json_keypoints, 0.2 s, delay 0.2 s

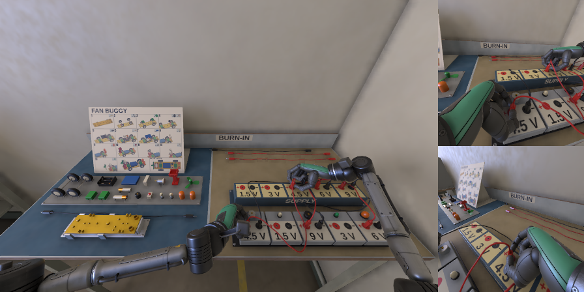R 527 -280 59, -24 60 -77, 91 41 4, 1, tips 18 34 107, 18 57 109, 6 45 62, -10 43 56, -22 41 51. L 390 -91 39, 9 -67 -74, -100 -8 -5, 2, tips 19 -33 107, 19 -55 109, 6 -46 62, -10 -43 56, -22 -42 50. Base. Head 0 31. Camera 132 1 540, 80 0 -59, 0 -100 0
{"right": {"points": [555.7, -351.2, 150.6, 517.5, -284.1, 58.1, 537.1, -275.3, 58.9], "thumb": [18.0, 34.4, 106.7], "index": [18.5, 56.5, 108.6], "middle": [6.4, 45.3, 61.9], "ring": [-10.5, 43.3, 56.1], "little": [-22.4, 41.5, 50.9]}, "left": {"points": [378.9, -11.3, 127.5, 379.0, -92.0, 38.0, 400.7, -90.3, 39.2], "thumb": [19.4, -33.5, 107.2], "index": [19.1, -55.1, 109.2], "middle": [6.5, -45.5, 62.5], "ring": [-9.8, -42.9, 55.8], "little": [-22.3, -41.9, 50.3]}, "base": [0.0, 0.0, 0.000], "head": [0.001, 0.540]}

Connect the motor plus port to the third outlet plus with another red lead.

{"right": {"points": [554.4, -352.1, 151.3, 516.2, -283.7, 59.8, 534.5, -275.5, 60.5], "thumb": [20.3, 57.5, 91.6], "index": [23.9, 34.5, 91.8], "middle": [6.3, 45.6, 62.2], "ring": [-10.5, 43.4, 56.1], "little": [-22.0, 41.4, 50.9]}, "left": {"points": [379.6, -12.6, 129.0, 380.0, -92.9, 39.3, 399.9, -91.4, 40.2], "thumb": [20.5, -56.2, 91.3], "index": [23.6, -32.0, 91.0], "middle": [6.5, -45.5, 62.6], "ring": [-9.9, -42.9, 55.9], "little": [-22.0, -41.9, 50.3]}, "base": [0.1, 0.0, 0.000]}
